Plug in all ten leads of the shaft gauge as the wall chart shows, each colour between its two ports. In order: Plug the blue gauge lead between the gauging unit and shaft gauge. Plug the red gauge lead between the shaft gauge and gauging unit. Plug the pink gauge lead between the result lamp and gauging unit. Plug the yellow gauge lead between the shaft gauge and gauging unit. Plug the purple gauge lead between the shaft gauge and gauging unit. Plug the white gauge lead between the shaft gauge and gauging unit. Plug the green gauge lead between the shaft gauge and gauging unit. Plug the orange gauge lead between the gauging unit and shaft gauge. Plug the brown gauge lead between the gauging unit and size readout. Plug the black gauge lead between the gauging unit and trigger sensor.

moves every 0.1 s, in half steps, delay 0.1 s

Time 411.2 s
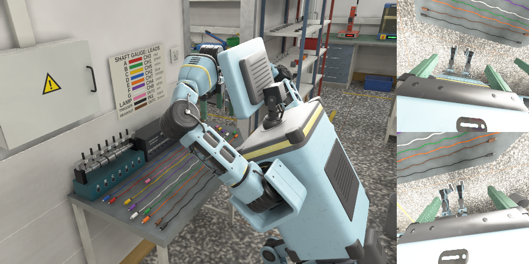C526 R542634577499600501550500586110e597608621 L511613519500600500551500586110e484591454

hold
B502498500
B506494500
B512487500
B519480500
B525475500
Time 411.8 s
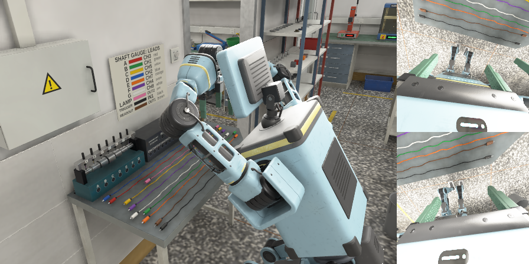C526 R540634583499600501550499586110e596608628 L509613525500600501551500586110e483591461

B529471500
B531468501
B533466501
B533465500
B533466500
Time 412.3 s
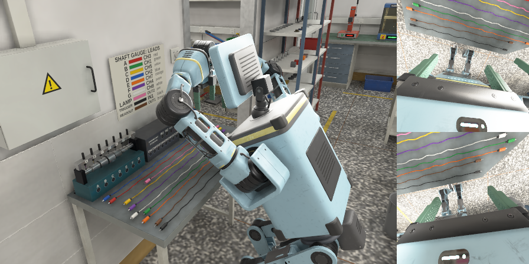C526 R534634607499600501550500586110e590608651 L503613549500600500551500586110e477591484

B531468500
B528471500
B523476500
B518481501
B513487501
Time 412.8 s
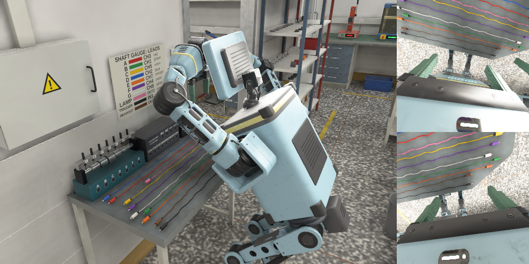C526 R529634627499600500550500586110e585608671 L498613570500600500551500586110e472591504

B507493500
hold
hold
hold
hold
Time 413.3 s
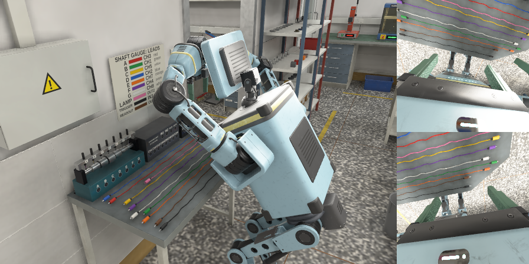C526 R529634629499600501550500586110e584608673 L498613571500600500551500586110e471591506

hold
hold
hold
R499506505501502502500 L489510493501496502497
R494514513502506503491 L476522486502492503490
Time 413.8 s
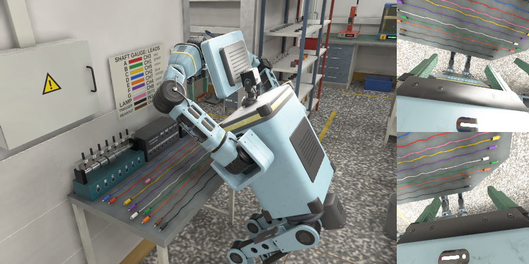C526 R529635629499600501551500586110e584609673 L497613571499600501550500587107e471591505

R488524523503512505500 L454538473503486505500
R485534534506518506489 L437552463505480509491
R483544542507522508500 L426562457503476510500e470532432
R479548547508526509492 L425564455503474510492
R478550550508526509500 L424564454503474512500
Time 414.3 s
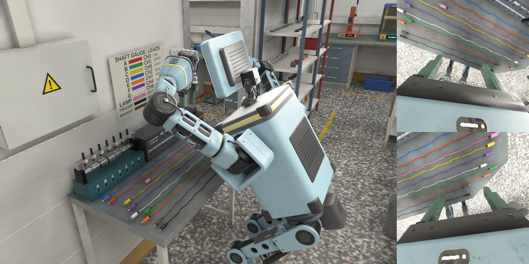C526 R524644639493600506565500576084e588614677 L481627562492600503532500595083e463599490

R479550552508526509491 L422564453503474512491
R481550551509526508500e514520508 L422566453503474512500
R481550551511526507491e513514506 L423566452503474512492
R481550551511526507500 L425564451500474512500
R481552551511526507491 L423564452500476512492
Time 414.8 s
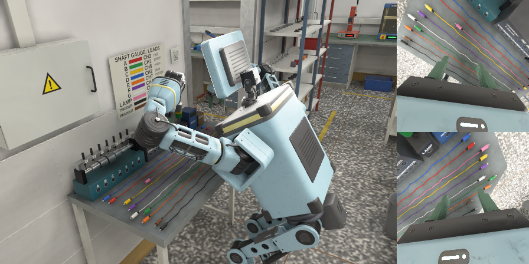C526 R519658653489598517582499558066e591620679 L460645549480598502508500600066e458611474

R479552552511524507500 L422564453500476512500e498538448
R479550552511524507492 L423564452500474512491e501534453
R482548552513526506500 L425564451499474514500e501534458
R484550551512526505492 L424564449498474513492
R481550551512526505500 L422564450498474513500
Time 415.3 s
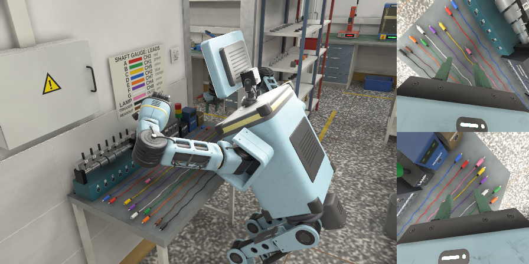C526 R513671667489595530593500537041e590626680 L439663536469595495484500599041e458621461

R481550551512526505494 L422566450496474514494
R483548550514526504500 L425564451495476512500
R485548550513526502500 L425562451495476512497
R484546551513526502500 L423562448495474512500
R483546550513524502500 L424560449495474512500e499522494
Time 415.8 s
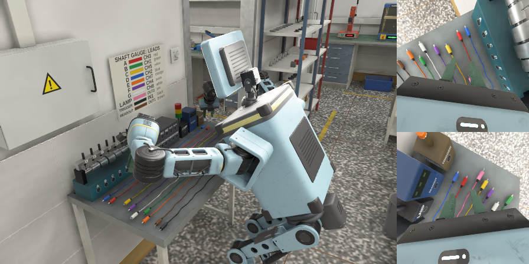C526 R508685681495590542599499512035e584631681 L417680522462591484461500592032e458631456

R484540544513522502500 L427558450495474512500e497518499
R490534538510520501497 L432552454494476510500e494518506
R492522526507514500500 L449540465495484507500
R496516516504508500500 L469526479497490506500
R498510508 L486514492
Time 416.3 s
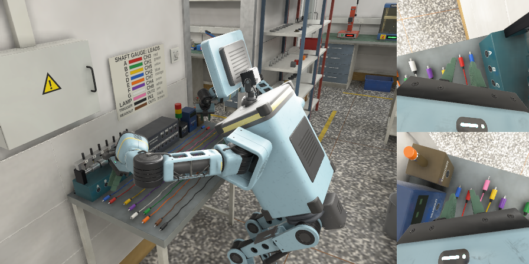C526 R505693689502587550600499496032e578634680 L402693512459587472445500583032e457635457

R499508503 L495508499
L500506500
R500504500
hold
hold
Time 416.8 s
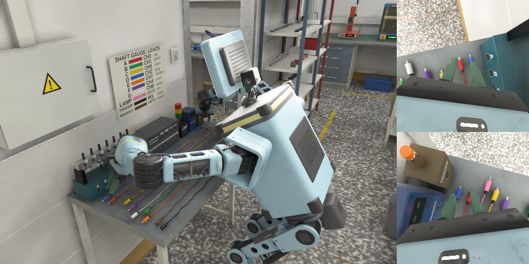C526 R505694690502587550600500496032e577634680 L401694511458586472445500583032e457636457

hold
R497506502500498500503 L493508504500498500500
R492516507500494500500 L484518509
R485528514500488500500 L472530516500498500500
R480536517500484500500 L464536518500498500500
R485536514500488500500 L471538514500498500500
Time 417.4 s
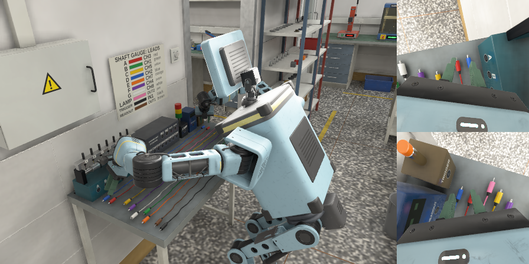C526 R503698692499587550600500502035e576637680 L397699514459587472443500582032e454638463

R492532507501494502500 L484534509
R497524502501496502500 L493528504
R499520498 L498520501
R500510500e497496499 L500512500
hold
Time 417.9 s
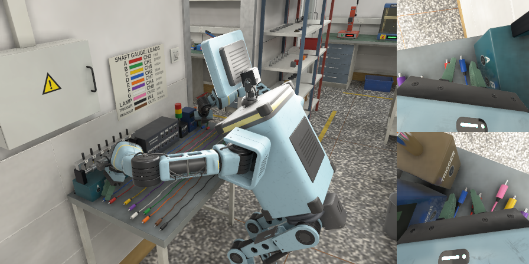C526 R501706693496587550600500507035e576639680 L394706515459587471443500582032e453641465

hold
R502500499500500500478 L502500499500500500482
hold
L500500500
R500504500
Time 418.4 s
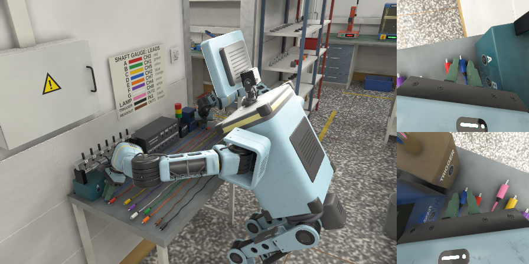C526 R501705693496586550600500507014e576638680 L394706515459587471443500582015e453641465

L498502501500500500497
hold
R500506500499500498505 L498502501500500500505
hold
L500502500
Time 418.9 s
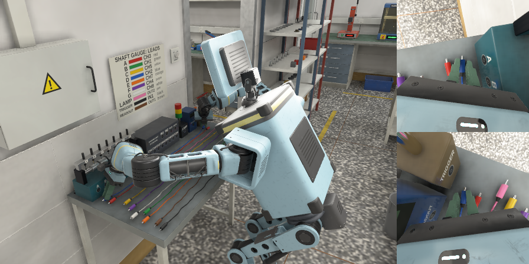C526 R501706693497587550600500507019e575639680 L394706515459587471443500582019e453641465

R500502496 L504502502
R501506490 L506506503
R500506488 L505506504
R500506493 L504504502
hold
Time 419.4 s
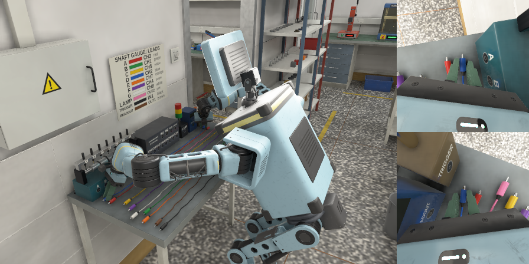C526 R501707691497587550600500507019e575639680 L395708516459587471443500582019e453641466

hold
hold
hold
hold
hold
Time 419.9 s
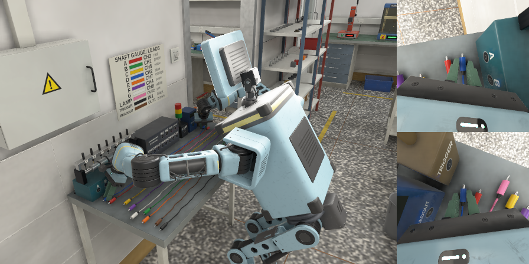C526 R501707691497587550600500507019e575639680 L395708516459587471443500582019e453641466

R500500500500500500491 L500500500500500500481
R500500500500500500491
R500500500500500500492
R500500500500500500493
R500500500500500500494
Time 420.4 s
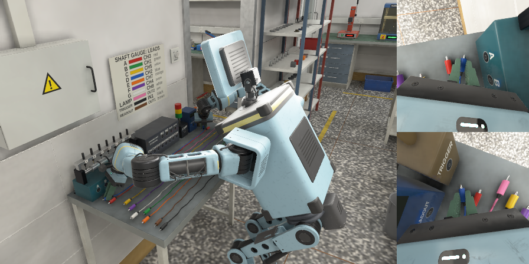C526 R501707691497587550600500507013e575639680 L395708516459587471443500582013e453641466

R500500500500500500494
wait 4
R504488495500498500500 L504494500500502500500
R508476486500494500500 L511484498500504500500
R512458472501490502500 L520468498500508500500
R509448460500486500500 L528460500500514500500e510476473
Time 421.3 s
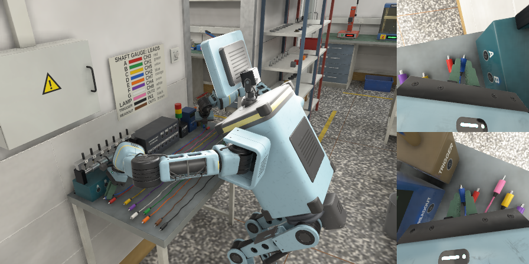C526 R503702688494586550599500512013e578637681 L397704516458587473445500584013e454640463

R487450443500482500500 L529462506500520500500
R463462424500478500500 L524470514500524500500
R446476416499476498500e446480483 L518478519499528498500
R441484414499478498500e436480477 L516484523501530497500
R442490411498478501500e434486474 L512488525502530499500
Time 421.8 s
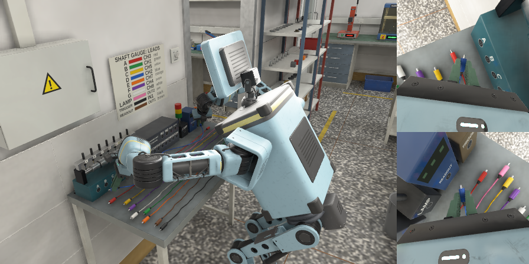C526 R492692666484587548595500533013e568632677 L404696520453587485469500595013e456636457

R443494410498478501500 L511490526500528500500
R444498412500478500500 L511490526500528500500
R443498413500478500500 L510492524500530500500
R442496411498476501500 L510492524500530500500
R443496410498476501500 L511492526500528500500
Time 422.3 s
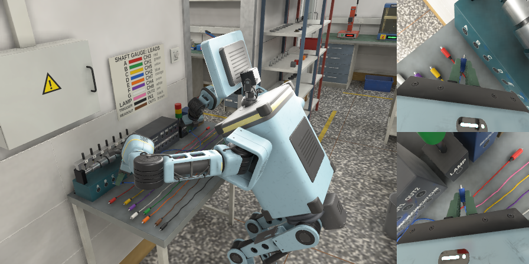C526 R478691645475587543587500550013e550631668 L406694527450587497493500600013e457636455

R443496410500478500500 L511492526502528499500
R443496410500478500500e439492447 L511492526502530499500
R443494410499478503500 L511492526500530500500
R443494410499478503500 L512494525500530500500
R443496410500478500500 L512498525500530500500
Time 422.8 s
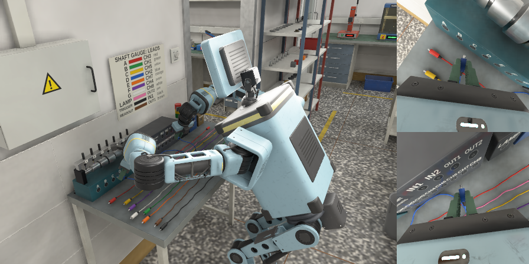C526 R462690620466587537574500567013e534630653 L410692534451587510521500598013e458635454

R444496412500476500500 L511500526500528500500
R446500416498476501500 L511506526500528500500
R450508422498478501500 L509512527500528500500
R460524443500480500500 L507524524502524499500
R469538463501480502500 L503532521502518499500
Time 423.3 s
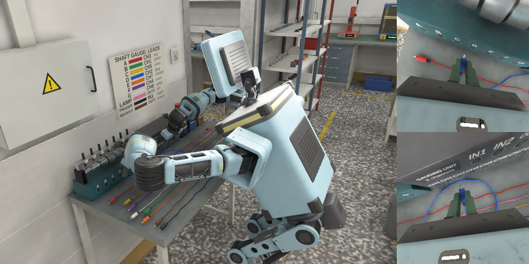C526 R449692599460587530559500581013e523633638 L412694541455587523545500589013e458637454

R481540479500484500500 L502530515500514500500
R488530491498488501500 L500520512500510500500
R492516498 L499512505500504500500
R493506504 L496504505
R495500503 L495500503
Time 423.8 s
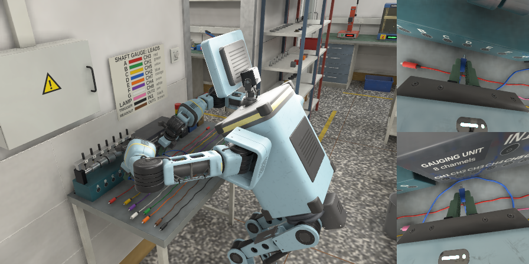C526 R445698597457587525552500586013e521638636 L412699544457587526552500586013e457639456

L497500502
hold
hold
R493500508 L493498504
R487500514 L487498510
R487500514 L484498512e493492516
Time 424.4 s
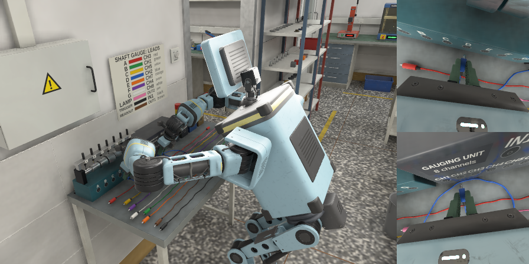C526 R444698598457587525552500586013e521638636 L410699544457587526552500586013e456638458

R487500510 L484500509
R488500507 L488498507
R488500507501500502500 L488500507
R485500511 L484500509501500502500
R480500514502500503500 L479500512502500503500
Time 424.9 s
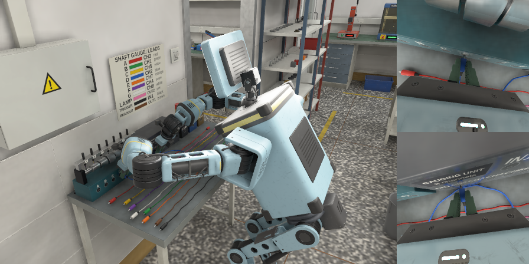C526 R440698600457587525551500586013e521639636 L407699547458587526552500586013e455638461

R478500518 L476498514
R474500520 L474498515503500505500
L474498515
R481500516503500505500
hold
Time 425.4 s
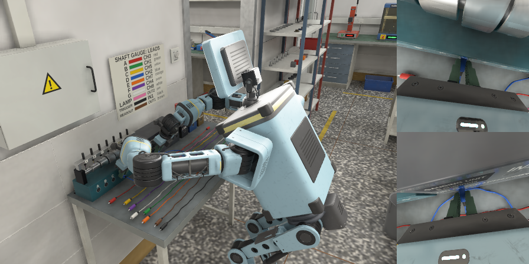C526 R439698601457587525551500586013e521639635 L406699548457587526552500586013e454638462

hold
R487500510 L486498508
R492500507502502503500 L493498504502500503500
R499500503501500502500 L498498501501500502500
R504500500500500500500 L503498498500500500500
R504500500 L503498498
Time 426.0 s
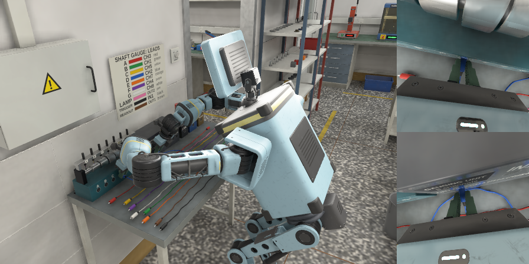C526 R439698601457587525551500586013e521639636 L406699548457587526552500586013e454638461

R504500500
hold
hold
R502498499500500500500 L502498499
hold
hold
hold
R502500499 L502500499
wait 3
R502500499500500500510 L502500499500500500510
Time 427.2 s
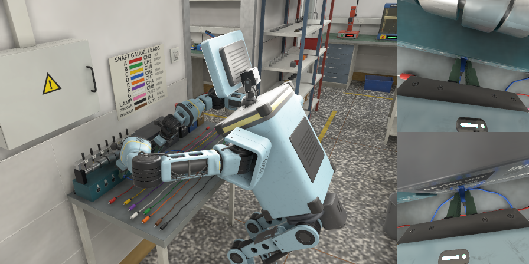C526 R439698601457586526551500586013e521639636 L406699548457586526552500586013e455638461

hold
hold
hold
R500496500 L500496500
R509486495500506500500 L508486493500496500500
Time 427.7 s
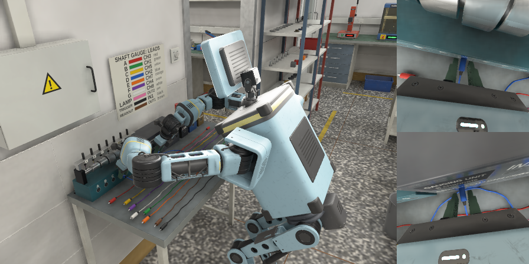C526 R439698601457586526551500586023e521639636 L406699547457587526552500586023e455638461

R522474494500512500500 L517474485500488500500
R541460499500520500500 L520466479500480500500
R557454515499528498500 L518466471500472500500
R565466541499534498500 L511472468500466500500
R567482563502536499500 L504482467500464500500
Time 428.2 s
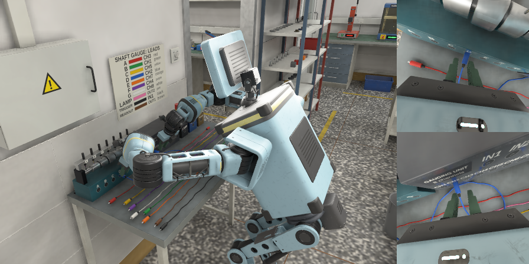C526 R450690602462587532565501576023e524632640 L410692542453586518536500593023e456635458

R560492576502538499500 L501490469500464500500
R554496582500538500500 L498494469500464500500
R551500584499538498500 L497496467500462500500
R550502582501536497500 L495498468498462501500e498492508
R550502582502536499500 L495500471497464499500e497488511
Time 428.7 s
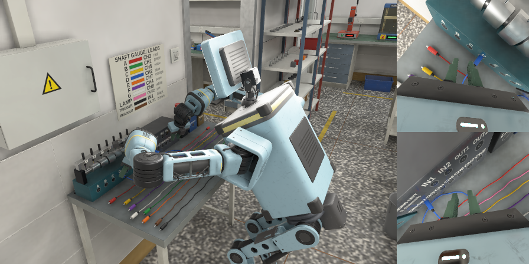C526 R465688623475587543587500549023e534630653 L410689533450586502502499600023e456634458

R550502582500538500500 L493500472499464498500
R550500582500538500500 L491500473500464500500
R549500580502536499500 L491502473500464500500
R549500580502536499500e540496532 L491504473500464500500
R550502582500538500500e541496531 L491504473500464500500
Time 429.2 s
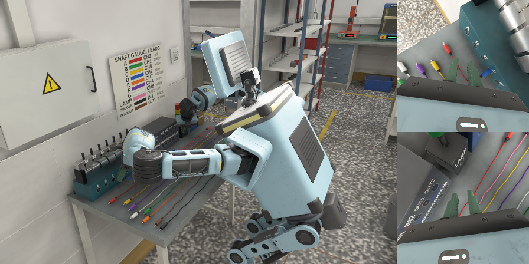C526 R479688645492586549599500516023e545631664 L407690525453587484468500595023e455633461

R552502581500538500500 L489504474500464500500
R552504578499536498500 L490506476500464500500
R552504578501536497500 L490506476498462501500
R554506577502536499500 L490506476498462501500
R555508574500538500500 L490506476500464500500
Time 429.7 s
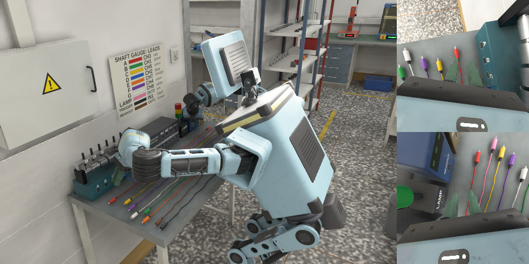C526 R493689667509587549598500482023e558632672 L405691519461587469438500578023e454634464

R555508574500538500500 L490504476500464500500
R553508571502534499500 L491504477500466500500
R546508563502530499500 L492504479500470500500
R534506547500524500500 L495504484500478500500
R522504529500514500500 L497504490500486500500
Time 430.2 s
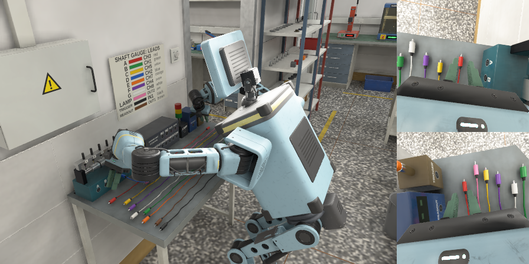C526 R506691685524587544587500452023e568635677 L402693512472587459417500555023e453636467

R510506513500506500500 L498506497
R502508503 L499506498500498500500
Re497496499 L500506500
R499502498
R499502498
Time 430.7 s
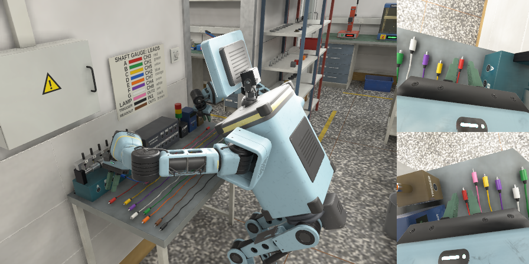C526 R508693688526587542585500448023e568635678 L402694512474587457414500551023e453636468

L500502500
hold
hold
R500510500 L500510500
R500522500 L500522500
R500536500 L500538500
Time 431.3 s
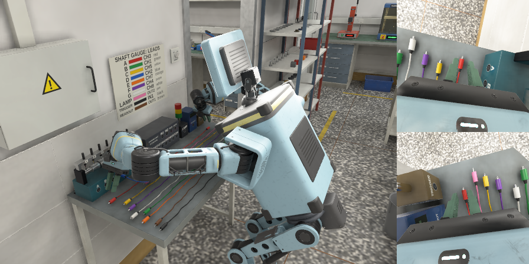C526 R508695688526587542585500448023e568636678 L402696512474587457414500551023e453637468

R500544500 L498546501
R500544500 L500542500
R500534500 L500532500
R500526500 L500526500
R500520500 L500520500
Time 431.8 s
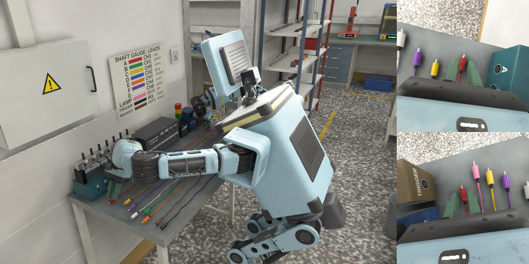C526 R508705688526587542585500448023e567640678 L402706512474587457414500551023e452641469

R500512500 L500512500
hold
hold
R500500500500500500477 L500500500500500500477
hold
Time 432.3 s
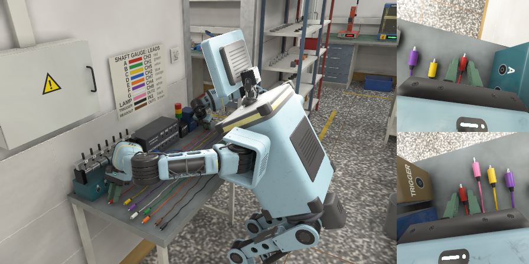C526 R508707688526587542585500448017e567641678 L402708512474587457414500551019e452642469

hold
hold
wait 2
R500486496500494500500 L502486503500506500500
R497470490500488500500 L506472506500512500500
R488452479500480500500 L507462508500520500500
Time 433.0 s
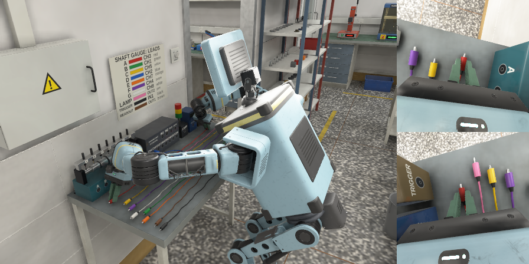C526 R508705687525587543587500450012e568640678 L402706512473587458416500554012e452640468

R477444465500472500500 L504462507500528500500
R464452449500468500500e482470492 L500468504500532500500
R454466437500464500500e468474484 L497478502500536500500
R447478429500464500500e461484481 L494484501500536500500
R445486426498464501500e456488477 L494486501500536500500e510488473
